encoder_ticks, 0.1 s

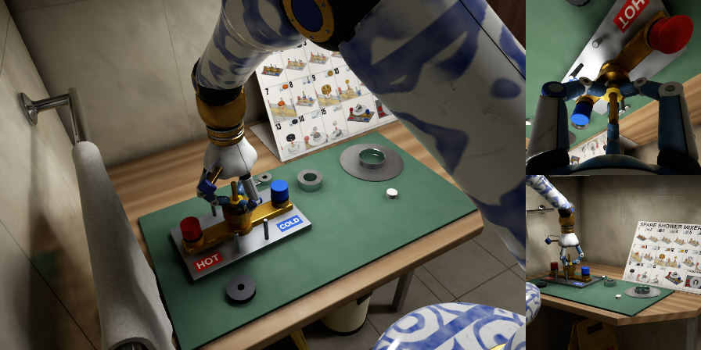R joints -34 43 -28 92 24 51 -16, 557 126 87, 1 0 -100, 97 22 1, 22, tips 0 -20 131, 16 9 131, -16 9 132. Torso joints 526. Camera 76 300 566, 69 -34 -64, -48 -87 -6
1667,2533,1732,3090,2317,2631,1869,22,0,-20,131,16,9,131,-16,9,132,526

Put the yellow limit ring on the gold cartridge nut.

1668,2540,1737,3093,2321,2619,1867,7,0,-18,130,12,7,129,-13,8,130,526
